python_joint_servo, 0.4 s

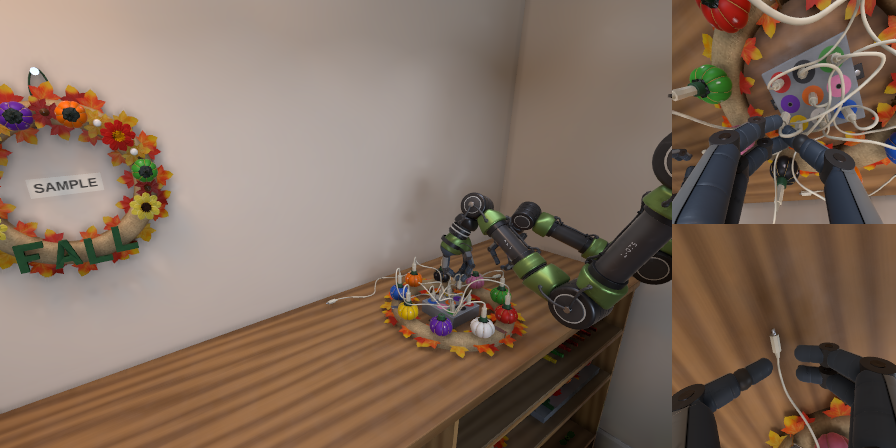R joints -21 16 95 -23 -76 -147, 602 -71 52, 3 -1 -100, -97 23 -3, 21, tips 0 -20 129, 12 18 130, -12 19 131. L joints -1 16 109 -24 -105 -126, 558 228 119, 0 -21 -98, 48 86 -18, 0, tips 0 4 145, 12 -10 147, -12 -1 145. Torso joints 613. Base. Camera -89 1071 630, 81 -50 -31, -53 -85 -3
right.servo_j([-0.361, 0.283, 1.657, -0.397, -1.321, -2.568])
right.gripper.move(0.021)
right.move_thumb(0.000, -0.020, 0.129)
right.move_index(0.012, 0.018, 0.130)
right.move_middle(-0.012, 0.019, 0.131)
left.servo_j([-0.019, 0.283, 1.903, -0.427, -1.827, -2.206])
left.gripper.move(0.000)
left.move_thumb(0.000, 0.004, 0.145)
left.move_index(0.012, -0.010, 0.147)
left.move_middle(-0.012, -0.001, 0.145)
torso.move(0.613)
base.move(0.000, 0.000, 0.000)

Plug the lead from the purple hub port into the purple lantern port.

right.servo_j([-0.328, 0.271, 1.513, -0.385, -1.148, -2.554])
right.move_index(0.012, 0.019, 0.130)
right.move_middle(-0.012, 0.018, 0.131)
left.servo_j([-0.036, 0.239, 1.853, -0.457, -1.742, -2.168])
left.move_thumb(0.000, -0.007, 0.139)
left.move_index(0.012, 0.001, 0.143)
left.move_middle(-0.012, 0.005, 0.142)
